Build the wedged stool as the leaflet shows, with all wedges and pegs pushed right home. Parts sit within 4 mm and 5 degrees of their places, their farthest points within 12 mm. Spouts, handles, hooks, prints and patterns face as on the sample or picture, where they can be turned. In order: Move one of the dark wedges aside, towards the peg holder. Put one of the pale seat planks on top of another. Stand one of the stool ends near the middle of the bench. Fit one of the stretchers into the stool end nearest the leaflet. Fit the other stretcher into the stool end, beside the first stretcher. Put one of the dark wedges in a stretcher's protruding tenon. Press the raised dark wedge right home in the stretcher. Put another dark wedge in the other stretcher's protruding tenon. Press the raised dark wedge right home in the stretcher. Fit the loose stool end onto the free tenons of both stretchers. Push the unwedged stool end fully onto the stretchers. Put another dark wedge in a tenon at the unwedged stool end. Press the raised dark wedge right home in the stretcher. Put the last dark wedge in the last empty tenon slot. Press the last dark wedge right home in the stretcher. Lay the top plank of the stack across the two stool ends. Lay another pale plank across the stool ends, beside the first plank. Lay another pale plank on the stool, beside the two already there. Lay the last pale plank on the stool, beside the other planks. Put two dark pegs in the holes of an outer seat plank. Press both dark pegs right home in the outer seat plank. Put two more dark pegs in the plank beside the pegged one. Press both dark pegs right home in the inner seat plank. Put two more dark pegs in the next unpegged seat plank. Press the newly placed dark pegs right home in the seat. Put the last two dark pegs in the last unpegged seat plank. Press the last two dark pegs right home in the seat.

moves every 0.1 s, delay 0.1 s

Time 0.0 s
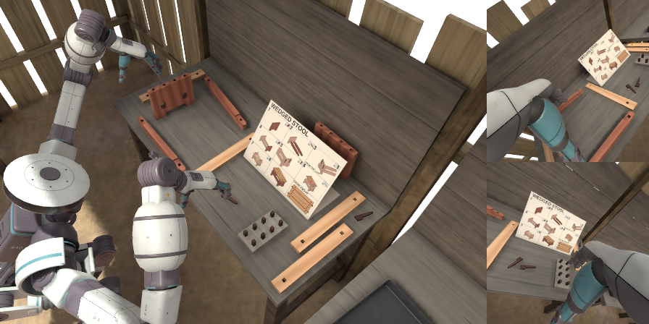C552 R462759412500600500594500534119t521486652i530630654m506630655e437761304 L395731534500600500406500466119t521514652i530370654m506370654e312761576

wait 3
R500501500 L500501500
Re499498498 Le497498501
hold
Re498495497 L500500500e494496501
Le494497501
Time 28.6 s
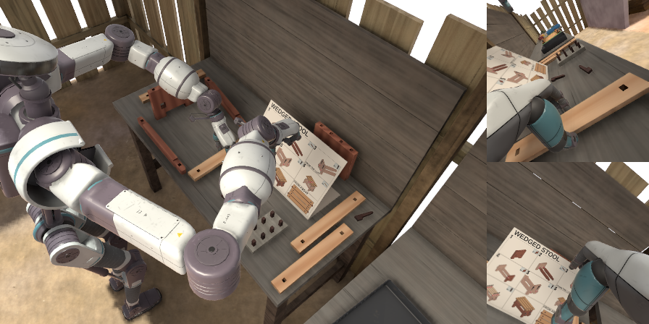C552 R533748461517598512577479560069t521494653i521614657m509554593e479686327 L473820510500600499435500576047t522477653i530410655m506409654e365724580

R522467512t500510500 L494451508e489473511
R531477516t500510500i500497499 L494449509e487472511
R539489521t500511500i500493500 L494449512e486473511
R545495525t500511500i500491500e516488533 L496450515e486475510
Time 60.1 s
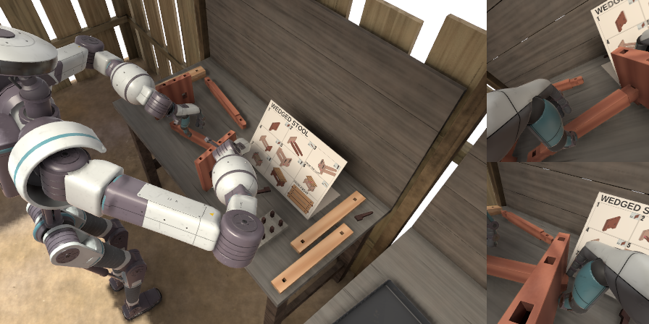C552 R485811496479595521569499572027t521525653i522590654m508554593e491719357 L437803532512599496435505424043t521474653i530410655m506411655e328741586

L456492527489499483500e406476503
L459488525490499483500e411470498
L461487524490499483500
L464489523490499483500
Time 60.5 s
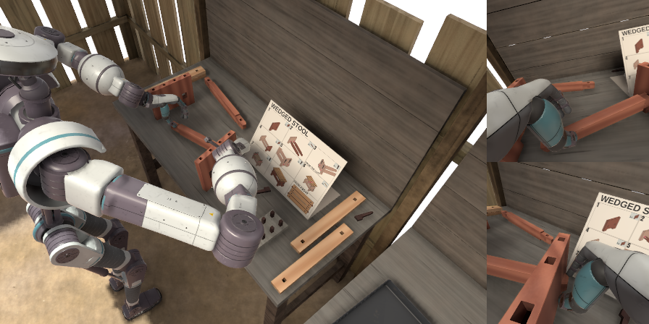C552 R485811496479595521569499572027t521525653i522590654m508554593e491719357 L420798542537591482438510422043t521474653i530410655m506411655e288731587

L471500518490499485500
L481511512491499487500
L493525505493500489500
L503533500495500492500
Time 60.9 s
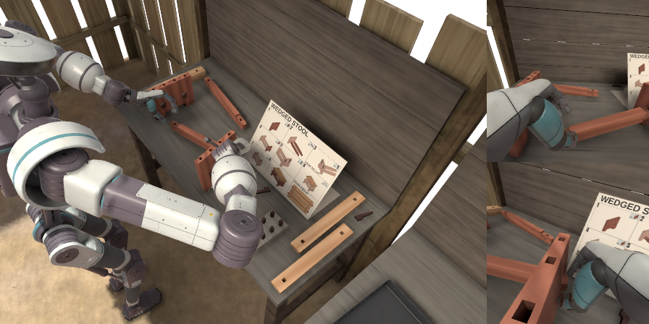C552 R485811495479595521569499572027t521525653i522590654m508554593e491719357 L410799548555579471441512420043t521474653i530410655m506411655e264721582

L507533496497499495500
L507526496e511519499
L505517496
L503510498500500500500
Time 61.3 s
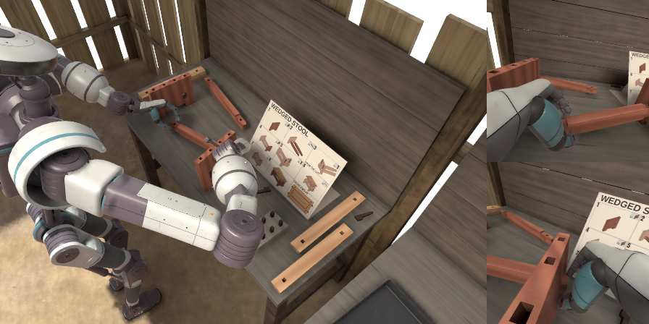C552 R485811496479595521569499572027t521525653i522590654m508554593e491719357 L413811547560574469442513419043t521474653i530410655m506411655e266730580

hold
hold
hold
hold
L499501499500499499500
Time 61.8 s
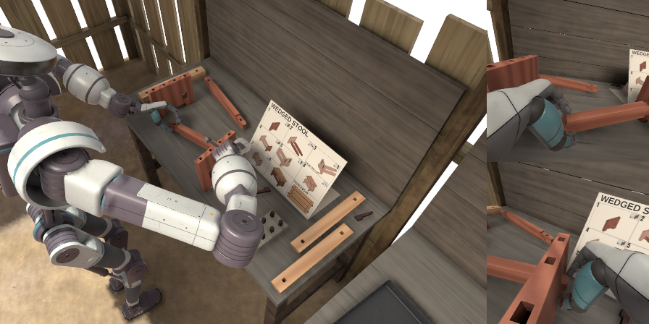C552 R485811496479595521569499572027t521525653i522590654m508554593e491719357 L413813546560574469442512419043t521474653i530410655m506411655e267731580

L499502497500498499500
R499501500 L499504495501498499500
R498502501 L501504494501498500500
R497504503 L503505493500498500500
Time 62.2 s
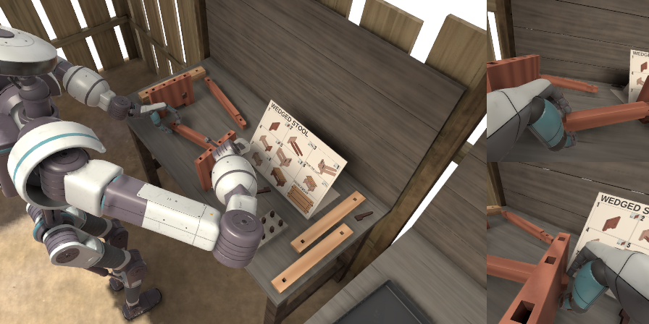C552 R485811496479595521569499572027t521525653i522590654m508554593e491719357 L413814545561573471444514418043t521474653i530410655m506411655e267733580

R497505504 L506505492
R497505504t503500500 L509505491
R496504504 L512504489
Rt506501501 L515503486m501500502
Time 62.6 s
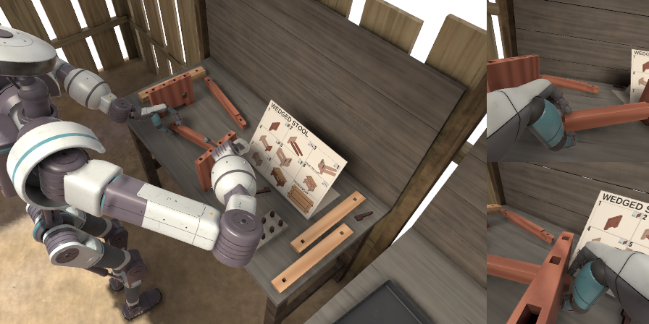C552 R484812496479596521570499572027t517525653i522590654m508554593e491720358 L414814544562574474447515417043t521474653i530410655m505411653e269736579

Rt505506500i500496500 L517502483
R494504506t506513498i502488498m500500496 L519502482m502500504
R492504508t507519496i503481496 L520503482
R489505509t508513498i502485497m500500496 L518504484
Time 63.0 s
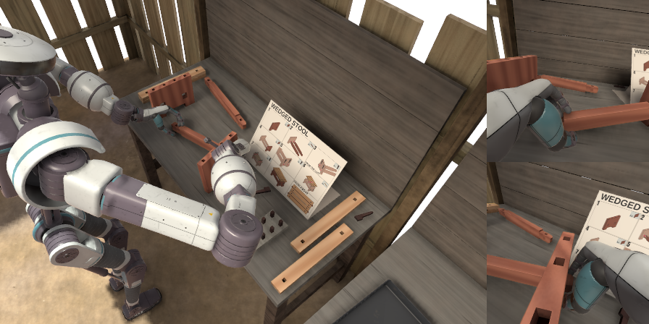C552 R485812496481596521570499571021t514531652i522590654m508554590e491720358 L417814542562575476449515415043t521474653i530410655m503410652e272739579

R487505509t508505500i502489498m500500496 L516504484m504500505e513508501
R486505509t508502501i501492499m500500496
Rt508500501i501494499m500500496 Lm505500506
Rt509498502i501495500m500500496
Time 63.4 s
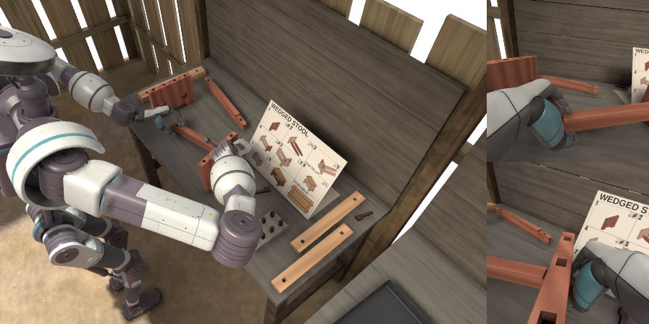C552 R486812496482596521572498570018t513534651i522590654m509555585e491721358 L418814541562575477450515415043t521474653i530410655m502410652e274740579

Rt509497502i501496500 Lm506500506
Rt508496502m500500499
R489505509501497502500t508494502i500498500m500500503 L515505487496506498500m507500506
R491504507t509491502i500501500m500500507 L513504488497505498500
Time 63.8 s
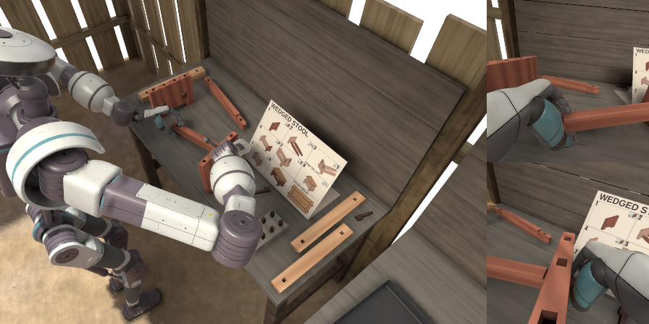C552 R486812495482596521572498570018t513534651i522590654m509555582e491721358 L417814541562575478450516415043t521474653i530410655m503411654e274740579

R494502505501498502500t509488502i500504500m500500508 L509503491497504498500m507499505
R498500502501499501500t509488502m500500507 L506502495498503498500m507499504
R501495499t511487502i499505500 L501498500498503499500m506499502
R504489496500500500500t513488502 L496493503499503499500
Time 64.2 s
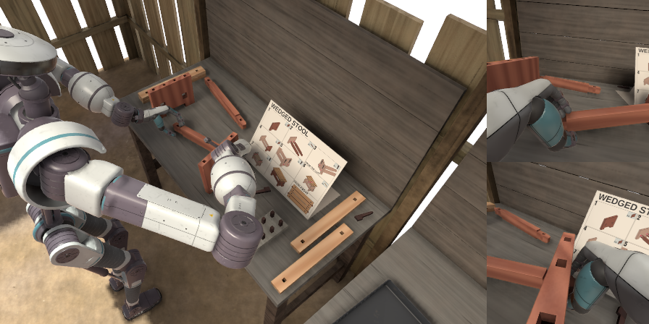C552 R487812495482596521572498570025t513528652i522593654m509554592e491721358 L417814542562576480452516414043t521474653i530410655m509410658e274741579

R505481496t514490501i500502500m500500501e501486493 L492485506m502501499
R504477495i500500501e501484493 L489480508m500501498
R504480496t505498500i500499500 L490482508m496501497
R502488498t497503500 L493487505m495500497
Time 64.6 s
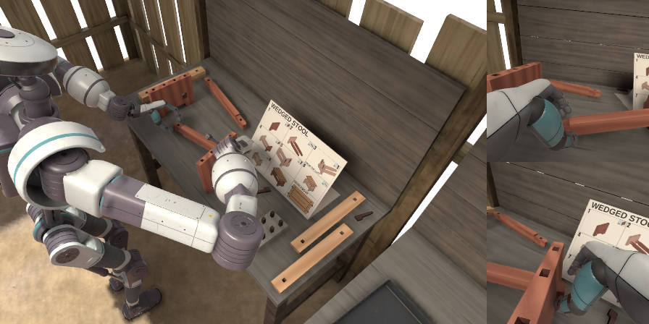C552 R489804493482596521572498569038t528516653i521595655m509554593e491716355 L414807544562575478450516415043t521474653i530410655m511411657e269735580

R502495499t494505500 L498493502
hold
Rt497503500 Lm499500500
hold
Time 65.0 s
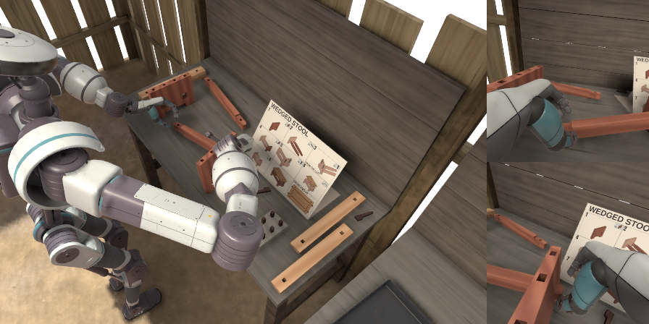C552 R489801493482596521572498569033t522521653i521594654m509554593e491714354 L413804545562575477450516415043t521474653i530410655m506411655e267731580

hold
R500499498 L503501499500500501500
R501498495 L509501497500502503500
R502495489 L516501495499504505500
R503493485 L522502494499505507500e526504508
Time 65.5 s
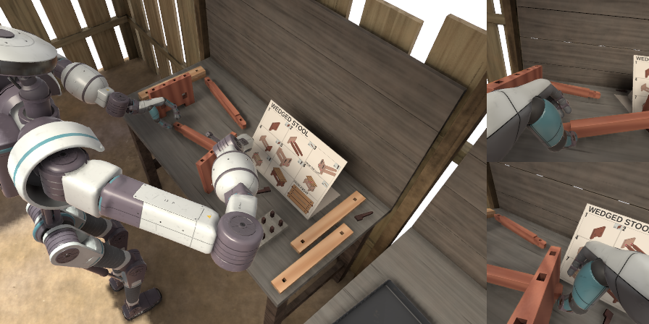C552 R489801492482596521572498569032t522522653i521594654m509554593e490714353 L414805545561576477449515415043t521474653i530410655m506411655e268732581

R503491484 L526502493500505509500
R503492484 L528502492500506510500
R502494488 L528502491499506509500
R501496492 L527503492499506508500
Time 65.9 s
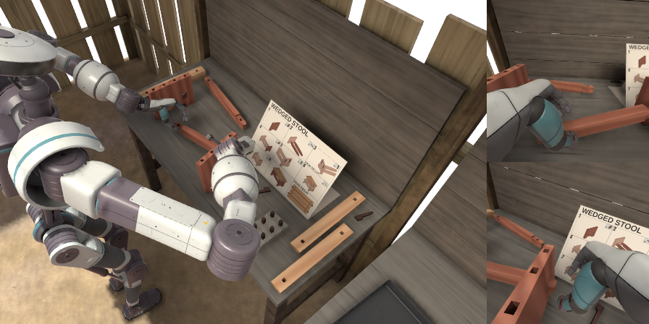C552 R490797485482596521572498569032t522522653i521594654m509554593e488711346 L424806541549582472441508420043t521474653i530410655m506411655e281734584

L522506493500505507500
L516510496500504506500e524502504
L508516498e515504501
L503519500e506507498
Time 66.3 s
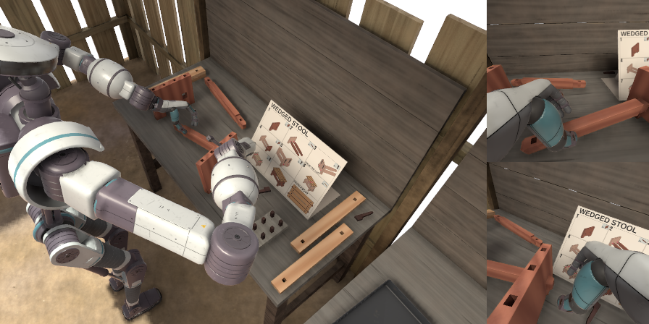C552 R491796483482596521572498569032t522522653i521594654m509554593e487710343 L433809538538587467434500425043t521474653i530410655m506411655e294736587

L501519501500501500500
L503514502500502500500
L506510505500503500500
L509505506500505500500
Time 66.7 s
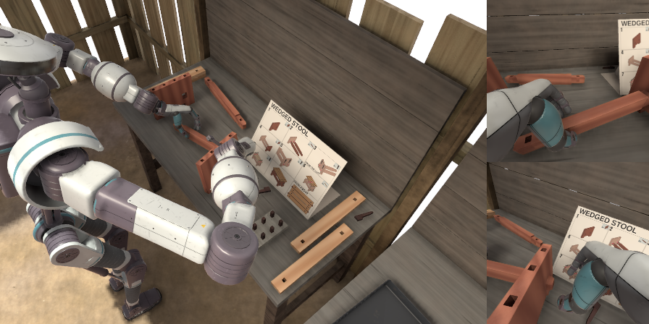C552 R491796483482596521572498569032t522522653i521594654m509554593e487710343 L435816539536587467433500426043t521474653i530410655m506411655e296739586

L511501508500506500500
L511500509500506500500
L513500510500506500500t501498500
L514500509500507500500t501497500
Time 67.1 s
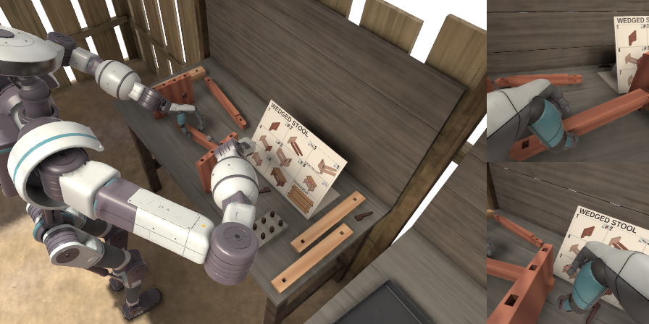C552 R491796483482596521572498569032t522522653i521594654m509554593e487710343 L439817541533587464427499432045t521476653i530410655m506411655e299737587

L514499509500507499500e513490505
L514500508500507499500t500496500
L514500507500506500500t500495500
L513500507500506500500
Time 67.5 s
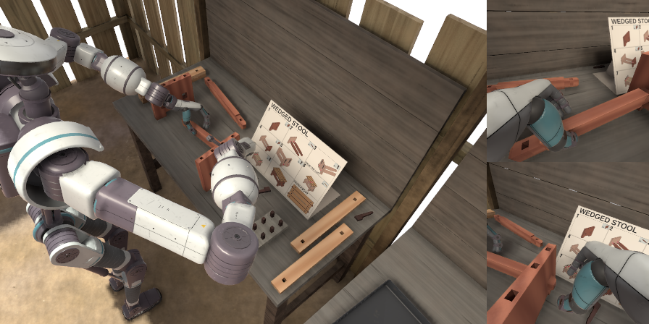C552 R491796483482596521572498569032t522522653i521594654m509554593e487710343 L444817545530587461420500440044t521475653i530410655m506411655e304734589

L510500505500504500500
L506500503500503500500t501496500
L502500502
hold
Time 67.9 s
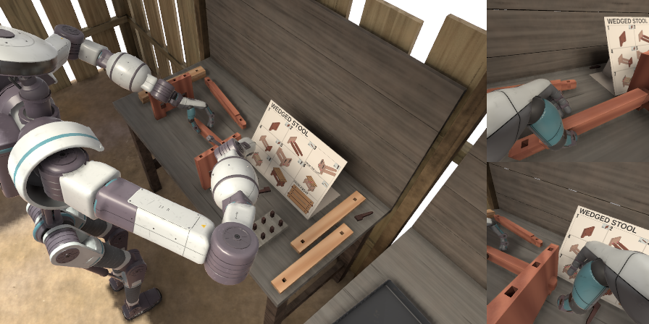C552 R491796483482596521572498569032t522522653i521594654m509554593e487710343 L448817547527587459416500445042t521473654i530410655m506411655e308731590

hold
Lt500499500
Rt500501500i500499500 Lt500500499
R501501500502500501500t499500500i500500501 L500497499
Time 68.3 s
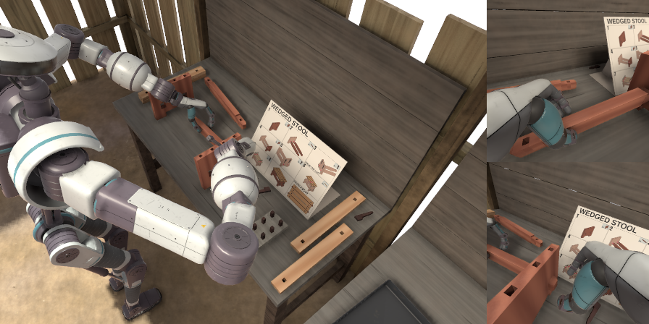C552 R491796483482596521572498569032t522522653i521594654m509554593e487710343 L448817547527587459416500445040t522471654i530410655m506411655e308731590

R501503501503501503500t501513498i502488499m500500498 L499493499t499502500
R502506502505502505500t500501500i500499500m500501500 L497488500
R502508503507503507500t500501500i500498500m500500501 L494485502501499499500
R502511503509504509500i499502501 L486484505501497497500t500501500
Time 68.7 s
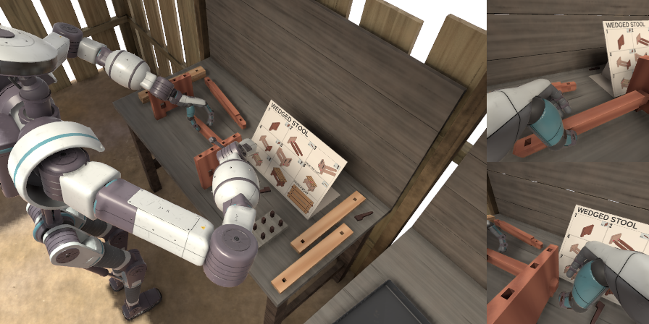C552 R491798484477594526573498568024t522527653i522589654m509555592e487711343 L448813547527587459416500445042t521473653i530410655m506411655e307730590

R502512505510504510500e497508496 L477486509501496496500
R499514506509504509500e498510500 L470490514502495494500
R498515507508503507500 L466496517503493492500
R497515508505502504500i500500499 L469503515503494493500
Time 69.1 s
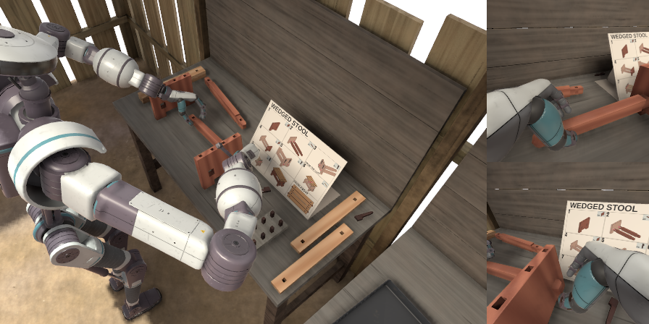C552 R491803487467586540577500564026t522526653i522590655m509554593e486715341 L438808552536586464421508440042t521473653i530410655m506411655e294728589

R496513507502501502500 L476508510502495494500
R497509505 L487510505501497496500
R499507503 L494512501500498498500e494506496
L499509499500499499500e500505499
